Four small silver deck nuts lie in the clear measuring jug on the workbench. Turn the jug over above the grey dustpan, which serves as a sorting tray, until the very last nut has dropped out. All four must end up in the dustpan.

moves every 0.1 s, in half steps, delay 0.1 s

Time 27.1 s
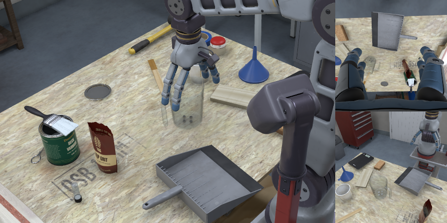C539 R506688511500600500429500430126t518426647i518574647m482574647r482426647e577606452

hold
R504504506496504500500
R508508516492510502500
R513514530488516504500
R519520541484522504500
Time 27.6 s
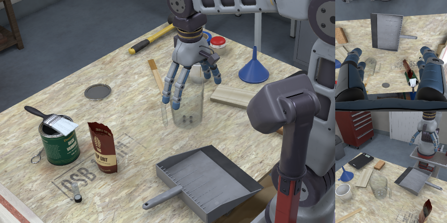C539 R507690513499600496426497433126t518426647i518574647m482574647r482426647e576606452

R523524549480526505500
R526526551478528505500
R528528551478528505500
R526528551478528505500
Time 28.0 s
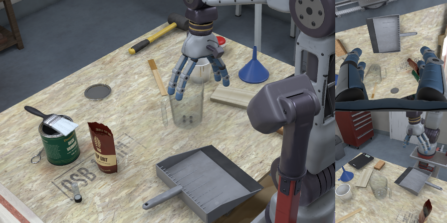C539 R512695523493598482415484451126t518426647i518574647m482574647r482426647e569605459

R526528553478528505500
R528528553478530505500
R528530553478530505500
R528528553478528505500
